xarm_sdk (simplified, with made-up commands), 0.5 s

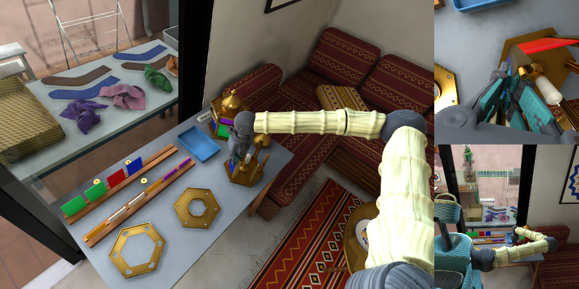R 626 -451 112, -1 0 -100, -40 -92 0, 2. Base. Camera 278 83 948, 42 -48 -77, -63 -76 13
arm.set_servo_cartesian([625.7, -450.5, 111.8, 179.8, 0.3, -23.5])
arm.set_gripper_position(15)
base.move(0.0, 0.0, 0.0)

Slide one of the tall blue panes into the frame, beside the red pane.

arm.set_servo_cartesian([625.9, -450.9, 106.5, 179.9, 0.3, -23.5])
arm.set_gripper_position(0)
